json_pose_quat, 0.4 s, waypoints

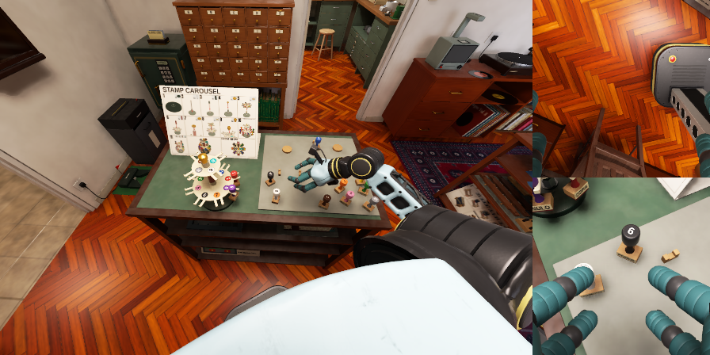R 406 -292 144, 59 40 -70, 56 -83 0, 37, tips 18 -27 131, 19 27 131, -19 26 131, -19 -26 132. L 292 450 398, 0 0 -100, 0 -100 0, 112, tips 19 66 131, 19 -66 131, -19 -66 131, -19 66 131. Base. Head -26 52. Camera 118 -32 622, 55 -27 -79, -44 -90 0
{"right": {"position": [0.406, -0.292, 0.144], "rotation": [0.114, -0.882, -0.269, -0.369], "gripper": 0.037, "thumb": [0.018, -0.027, 0.131], "index": [0.019, 0.027, 0.131], "middle": [-0.019, 0.026, 0.131], "ring": [-0.019, -0.026, 0.132]}, "left": {"position": [0.292, 0.450, 0.398], "rotation": [0.001, -1.000, 0.001, 0.002], "gripper": 0.112, "thumb": [0.019, 0.066, 0.131], "index": [0.019, -0.066, 0.131], "middle": [-0.019, -0.066, 0.131], "ring": [-0.019, 0.066, 0.131]}, "base": [0.000, 0.000, 0.000], "head": [-0.451, 0.916]}

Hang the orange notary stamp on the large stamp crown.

{"right": {"position": [0.362, -0.466, 0.133], "rotation": [0.054, -0.914, -0.136, -0.378], "gripper": 0.036, "thumb": [0.019, -0.026, 0.132], "middle": [-0.019, 0.027, 0.131]}, "left": {"position": [0.291, 0.449, 0.399]}}
